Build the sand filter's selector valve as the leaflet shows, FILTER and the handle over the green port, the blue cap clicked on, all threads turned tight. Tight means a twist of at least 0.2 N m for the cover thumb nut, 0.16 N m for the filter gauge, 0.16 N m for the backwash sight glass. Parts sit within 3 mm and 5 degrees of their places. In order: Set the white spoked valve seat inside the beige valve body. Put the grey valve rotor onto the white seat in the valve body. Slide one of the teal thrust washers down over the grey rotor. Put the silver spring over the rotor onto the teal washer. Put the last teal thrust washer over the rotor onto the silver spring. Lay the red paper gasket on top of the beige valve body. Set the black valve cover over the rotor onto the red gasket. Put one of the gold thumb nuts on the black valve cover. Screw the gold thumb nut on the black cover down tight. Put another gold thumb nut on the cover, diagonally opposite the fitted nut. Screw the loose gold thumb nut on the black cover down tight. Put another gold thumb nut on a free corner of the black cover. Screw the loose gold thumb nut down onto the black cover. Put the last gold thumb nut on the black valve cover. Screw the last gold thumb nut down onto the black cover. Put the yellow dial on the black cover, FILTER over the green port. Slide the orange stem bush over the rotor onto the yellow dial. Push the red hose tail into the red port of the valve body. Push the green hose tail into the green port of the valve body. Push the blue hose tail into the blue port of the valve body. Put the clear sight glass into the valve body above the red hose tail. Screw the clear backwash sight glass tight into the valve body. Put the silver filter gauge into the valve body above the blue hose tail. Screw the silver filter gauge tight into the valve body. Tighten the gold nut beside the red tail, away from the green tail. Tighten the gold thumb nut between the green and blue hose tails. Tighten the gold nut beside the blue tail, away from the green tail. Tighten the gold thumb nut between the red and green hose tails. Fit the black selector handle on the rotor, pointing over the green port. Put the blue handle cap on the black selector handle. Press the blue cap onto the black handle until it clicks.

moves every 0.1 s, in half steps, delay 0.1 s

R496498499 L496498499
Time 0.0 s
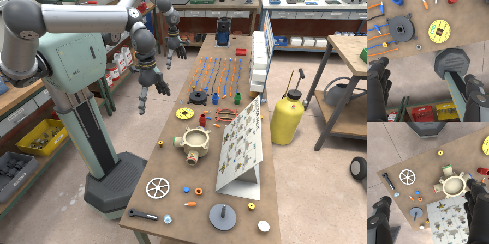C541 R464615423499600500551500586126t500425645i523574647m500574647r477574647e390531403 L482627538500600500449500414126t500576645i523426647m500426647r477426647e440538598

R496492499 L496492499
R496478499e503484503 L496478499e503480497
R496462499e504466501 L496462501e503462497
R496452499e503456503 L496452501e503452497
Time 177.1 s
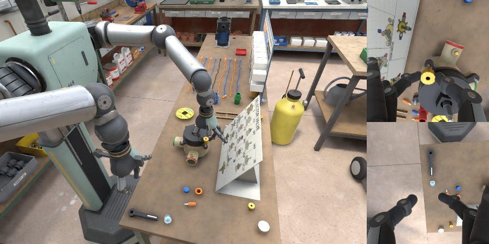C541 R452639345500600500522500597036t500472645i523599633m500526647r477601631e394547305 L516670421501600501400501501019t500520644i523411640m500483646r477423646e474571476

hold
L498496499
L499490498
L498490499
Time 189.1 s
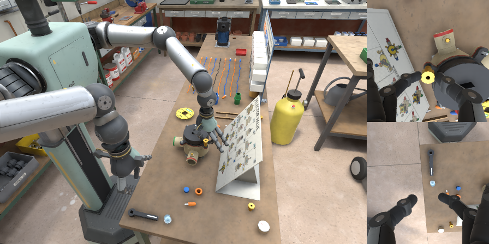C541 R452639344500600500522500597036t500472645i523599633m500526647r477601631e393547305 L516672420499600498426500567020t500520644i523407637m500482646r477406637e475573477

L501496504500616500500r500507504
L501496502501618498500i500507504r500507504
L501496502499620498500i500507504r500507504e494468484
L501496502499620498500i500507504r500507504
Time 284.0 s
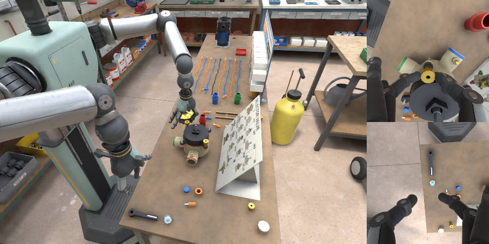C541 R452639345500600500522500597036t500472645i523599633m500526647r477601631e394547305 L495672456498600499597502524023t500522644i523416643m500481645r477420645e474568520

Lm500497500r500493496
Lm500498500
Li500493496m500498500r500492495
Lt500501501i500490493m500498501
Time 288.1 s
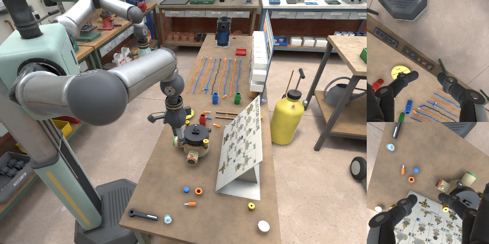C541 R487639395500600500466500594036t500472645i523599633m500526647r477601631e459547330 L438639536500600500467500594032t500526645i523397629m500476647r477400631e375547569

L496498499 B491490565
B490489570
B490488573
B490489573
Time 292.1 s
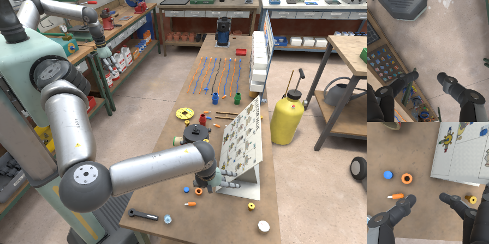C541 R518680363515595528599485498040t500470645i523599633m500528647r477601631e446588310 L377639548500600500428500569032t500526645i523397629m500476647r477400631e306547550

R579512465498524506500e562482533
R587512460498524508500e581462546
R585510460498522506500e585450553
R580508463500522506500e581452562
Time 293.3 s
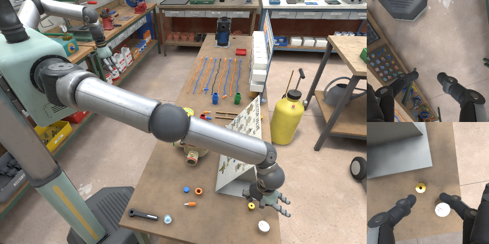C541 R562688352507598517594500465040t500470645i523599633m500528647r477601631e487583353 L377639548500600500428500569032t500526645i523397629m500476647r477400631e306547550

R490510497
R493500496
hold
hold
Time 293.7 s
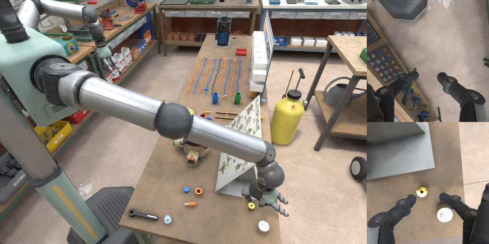C541 R562691353505599516594500466040t500470645i523599633m500528647r477601631e488585355 L376639548500600500428500569032t500526645i523397629m500476647r477400631e306547550

hold
hold
R496496501
hold
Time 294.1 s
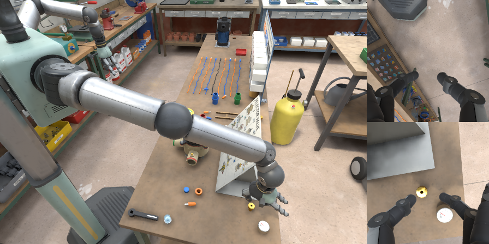C541 R562691353505599516594500466040t500470645i523599633m500528647r477601631e488585355 L377639548500600500428500569032t500526645i523397629m500476647r477400631e306547550

R496496501
hold
hold
hold
R483518502
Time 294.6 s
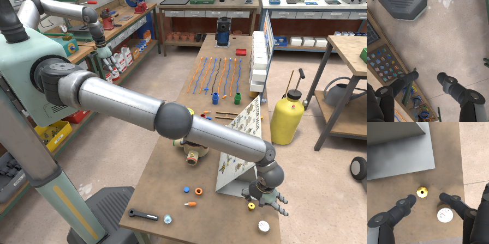C541 R562691353505599516594500466040t500470645i523599633m500528647r477601631e488585355 L377639548500600500428500569032t500526645i523397629m500476647r477400631e306547550

R470538505
R477542502
R489536501
R496524501
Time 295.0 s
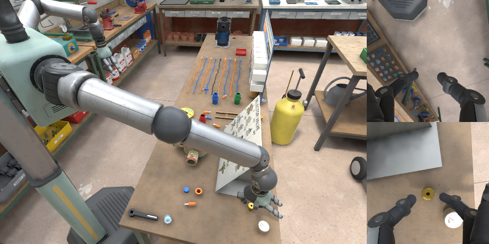C541 R558698354505599516594500466040t500470645i523599633m500528647r477601631e486587353 L377639548500600500428500569032t500526645i523397629m500476647r477400631e306547550

R498514501
hold
hold
Rt500502500m500498500r500502498
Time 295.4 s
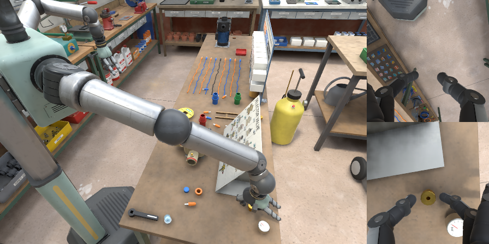C541 R558702354505599516594500466040t500470645i523599633m500528647r477601631e486590355 L377639548500600500428500569032t500526645i523397629m500476647r477400631e306547550

R498498499t500505500m500494500
Rt500509500m500491500
Rt500511500m500489500r500502498
R496498501t500503500i500504497m500496499
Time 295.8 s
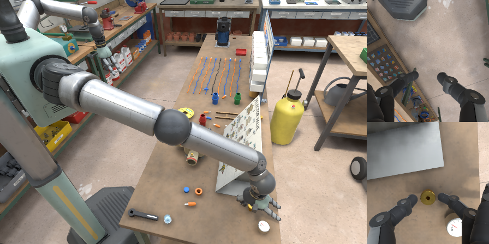C541 R558702354505599516594500466032t500474645i523599633m500524647r477601631e487590355 L377639548500600500428500569032t500526645i523397629m500476647r477400631e306547550

Rt500506498i500502499m500490496r500499500
Rt500510496i500498502m500483493r500497503
Rt500512496i500493505m500481493r500494505
Rt500512496i500492506r500494504
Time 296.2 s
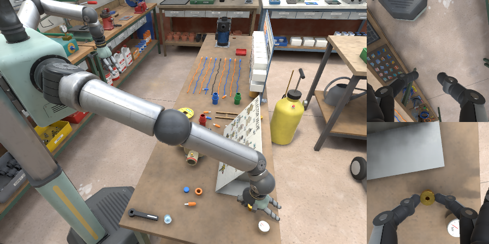C541 R558702354505599516594500466022t500479645i523600632m500518646r477598634e486590355 L377639548500600500428500569032t500526645i523397629m500476647r477400631e306547550

Rt500512496i500494505r500494504
Ri500493504r500495503
Ri500493504r500493504
hold
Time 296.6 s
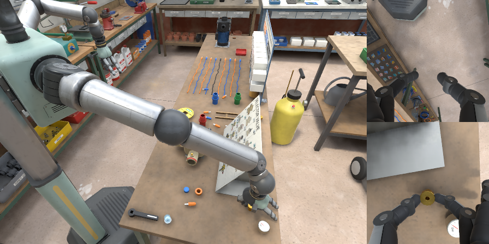C541 R558702354505599516594500466021t500479644i523592638m500518646r477591638e486590355 L377639548500600500428500569032t500526645i523397629m500476647r477400631e306547550

Ri500493504r500493504
Ri500493504r500493504
hold
R498494499i500495502r500496502
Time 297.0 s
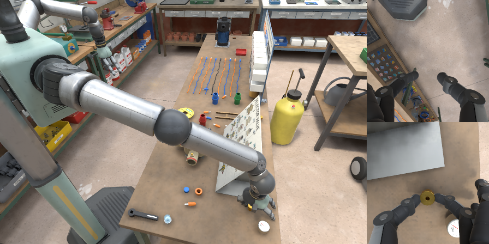C541 R558702354505599516594500466021t500479644i523583643m500518646r477583643e486590355 L377639548500600500428500569032t500526645i523397629m500476647r477400631e306547550

R498484499
R498474499
R502466499i500499501r500498500
R509460496
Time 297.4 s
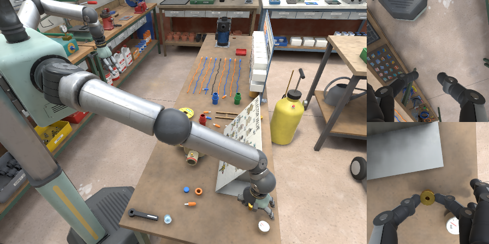C541 R558700354505599516594500466021t500479644i523578645m500518646r477579645e486588354 L377639548500600500428500569032t500526645i523397629m500476647r477400631e306547550

R514458495
R514458495
R513460497
R511462497
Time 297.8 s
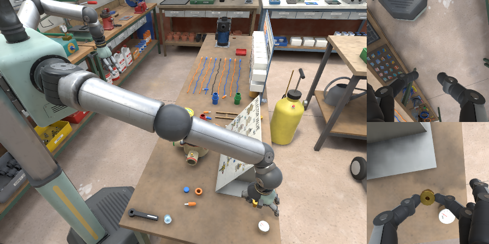C541 R561692353505599516594500466021t500479644i523578645m500518646r477578645e487586355 L377639548500600500428500569032t500526645i523397629m500476647r477400631e306547550

R506476500
R501490498
hold
hold
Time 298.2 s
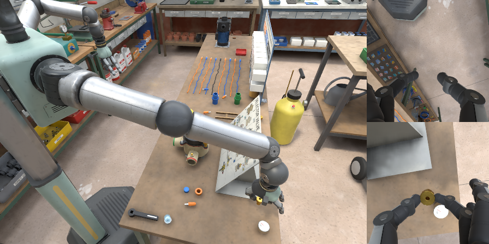C541 R563687353505599516594500466021t500479644i523578646m500518646r477578645e488585357 L377639548500600500428500569032t500526645i523397629m500476647r477400631e306547550

R473490485501516496500
R452480471501530490500
R441468466501526488500
R434466477503514490500
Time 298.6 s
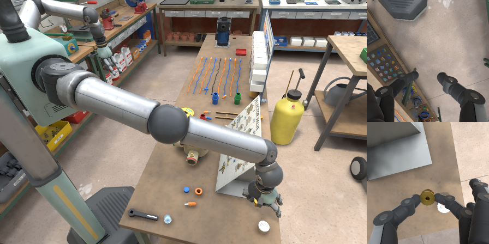C541 R559686349510598515590497456021t500479644i523578646m500518646r477578645e483580343 L377640549500600500428500569032t500526645i523397629m500476647r477400631e306547550

R432470499501496496500
R433472518502476501500
R427470533502458501500
R416468538503448503500
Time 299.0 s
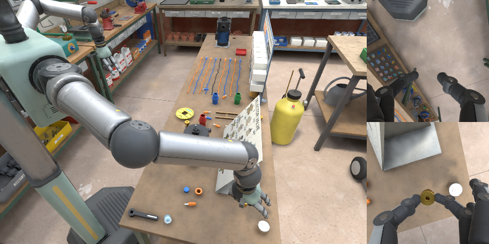C541 R545679348514598516591494458021t500479644i523578646m500518646r477578645e469575325 L376639548500600500428500569032t500526645i523397629m500476647r477400631e306547550

R414466538503448503500
R421468535503450503500
R434472539501450502500
R451478547501450502500
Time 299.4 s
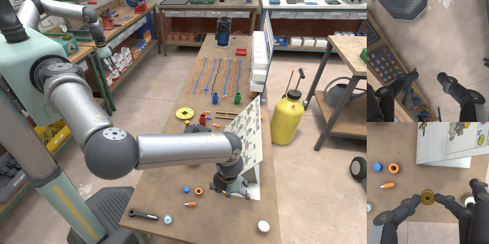C541 R528673356505598521600496495021t500479644i523578646m500518646r477578645e460572317 L376639548500600500428500569032t500526645i523397629m500476647r477400631e306547550

R468480560499448502500
R482482568499448502500
R494484573500448500500
R501486577500446500500
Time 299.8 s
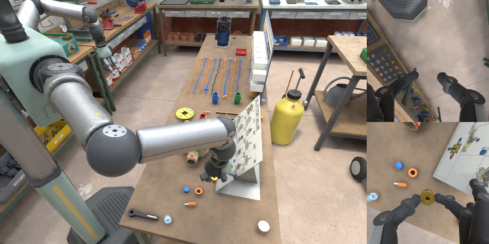C541 R521669368496598521594497533021t500479644i523578646m500518646r477578645e463571319 L377639548500600500428500569032t500526645i523397629m500476647r477400631e306547550

R505484586499442498500
R508484597499436498500
R510484604499434498500
R512482606499434498500
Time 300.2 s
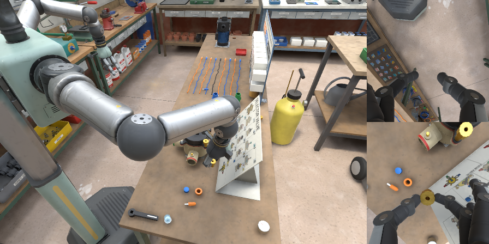C541 R522666387488598517571497570021t500479644i523578646m500518646r477578645e475574331 L377639548500600500428500569032t500526645i523397629m500476647r477400631e306547550

R511484602499436498500e561506600
R508486595499440498500e552488600
R507486584499448498500e539476597
R506484574499456498500e535474588
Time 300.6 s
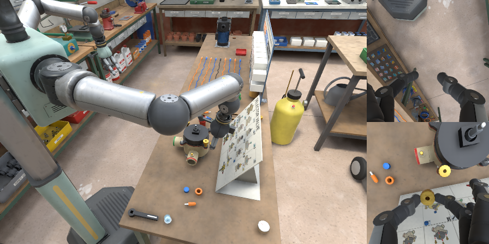C541 R524664409482598510531496595021t500479644i523578646m500518646r477578645e487574352 L377639548500600500428500569032t500526645i523397629m500476647r477400631e306547550

R500488570497460497500e527472586
R495490573497464497500e520468592
R497490576497466497500e515466595
R494492577496466499500e510468606
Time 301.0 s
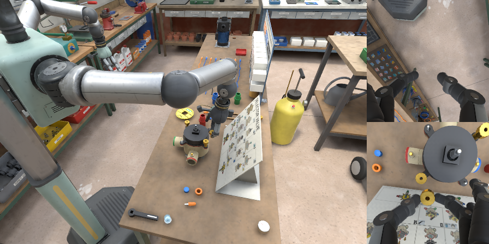C541 R525662425481598502500498600021t500479644i523578646m500518646r477578645e493568370 L376639548500600500428500569032t500526645i523397629m500476647r477400631e306547550

R494496577494466498500e504474611
R494500577495466497500e498486611
R495508567497470497500e493500599
R496510555498476499500e492508580
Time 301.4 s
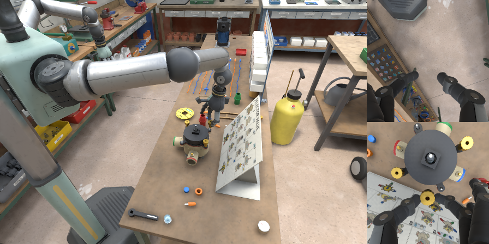C541 R524661442483598494474502597021t500479644i523578646m500518646r477578645e494562392 L377639548500600500428500569032t500526645i523397629m500476647r477400631e306547550

R498516532500486500500e492510554
R497524510
R497518495
R499504496501500498500
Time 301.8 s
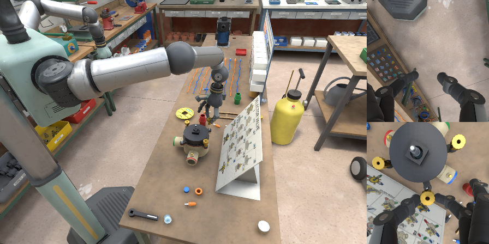C541 R524665450484598491463503593021t500479644i523578646m500518646r477578645e492564403 L376640549500600500428500569032t500526645i523397629m500476647r477400631e305548549

hold
hold
R498512499499500502500
R498526499t500517493i500500499m500476490
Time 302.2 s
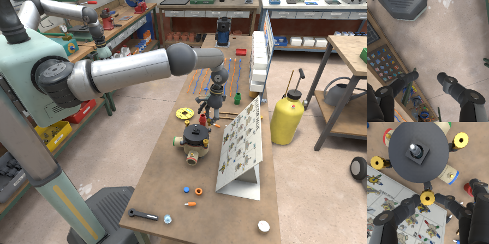C541 R524666450484598491463503593021t500479644i523578646m500518646r477578645e492565403 L376639548500600500428500569032t500526645i523397629m500476647r477400631e305548549

R499524498t500518492m500475489
R499514496t500519492m500474489
R499506498
R497506497
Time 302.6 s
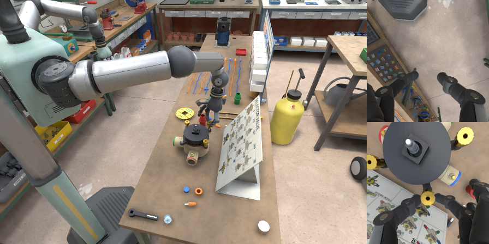C541 R524671450483598490463503593020t500480644i523577645m500518646r477578645e492568405 L376639549500600500428500569032t500526645i523397629m500476647r477400631e306548549

hold
Rm500472487
hold
hold
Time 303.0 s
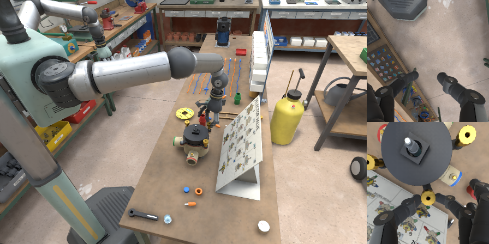C541 R524672450483598490463503593020t500481644i523578645m500518646r477578645e492568405 L376639548500600500428500569032t500526645i523397629m500476647r477400631e305548549

hold
hold
R499498498
hold
hold
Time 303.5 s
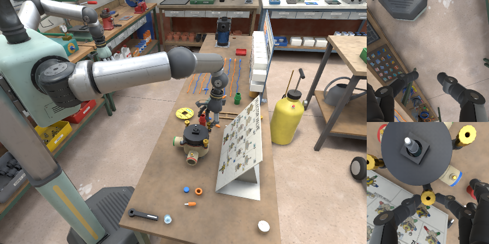C541 R524672450484598490463503593020t500481644i523578645m500518646r477578645e492568405 L376639548500600500428500569032t500526645i523397629m500476647r477400631e306548549

hold
R497504497t500519492m500470485
R497508497500506500500
R499504498500534500500m500471486
R499502498500562500500
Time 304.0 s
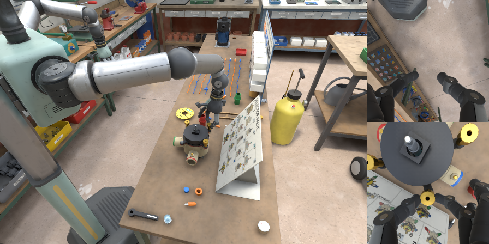C541 R524673449483598491465503594020t500480644i523578645m500517646r477578645e492569404 L376639548500600500428500569032t500526645i523397629m500476647r477400631e306548549

R499500498500578500500
R497500497500582500500
R497500497500580500500
R497498497500576500500t500516494m500478491e504512460
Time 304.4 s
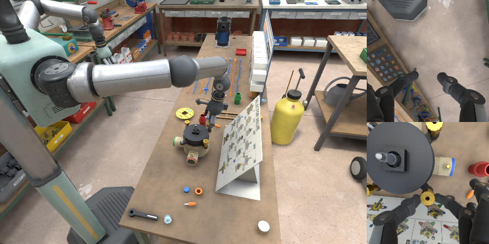C541 R525673449481598500516503599019t500480644i523578645m500517646r477578645e494572397 L376639548500600500428500569032t500526645i523397629m500476647r477400631e306548549

R496496499500548500500t500505499m500492498
R498494501500520500500t500499500m500500501
R498494501m500501500
Rt500500499
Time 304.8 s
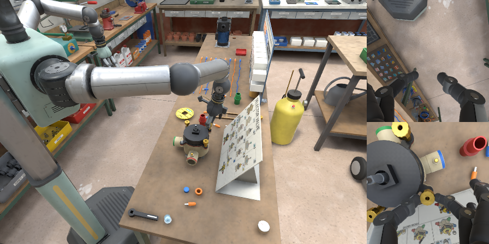C541 R525673449483598506551504586022t500478645i523578645m500518647r477578645e494574390 L376639548500600500428500569032t500526645i523397629m500476647r477400631e306547549

Rt500500499m500501499
Rt500498499i500503499m500504499r500503499
Rt500498500
R499498498501498498500t500498500m500503500
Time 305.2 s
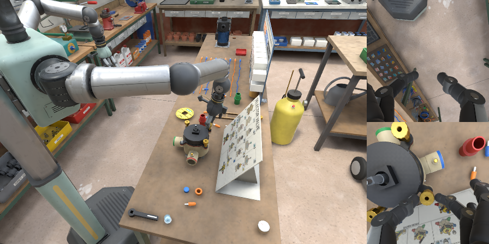C541 R524673449483598506551504586027t500476644i523579644m500520646r477579644e494574390 L376639548500600500428500569032t500526645i523397629m500476647r477400631e306547549

R494496498498466491500
R492494498497428481500i500505498m500501500r500505498
R490496499498406477500i500513493r500513493e499472510
R492498500500402477500i500514492m500502501r500515491
